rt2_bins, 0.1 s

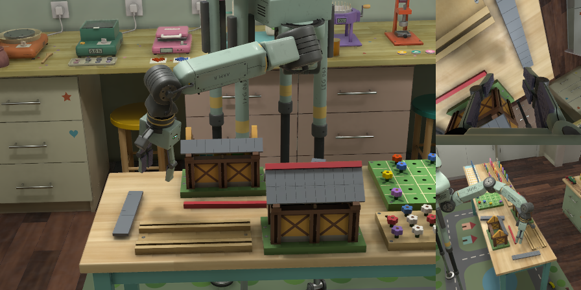R 496 -532 116, -28 -3 -96, -75 -61 24, 58. Base. Camera 1911 -908 831, -85 32 -41, 37 93 -3

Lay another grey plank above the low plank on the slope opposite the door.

0 128 120 125 131 121 140 132 128 128 128
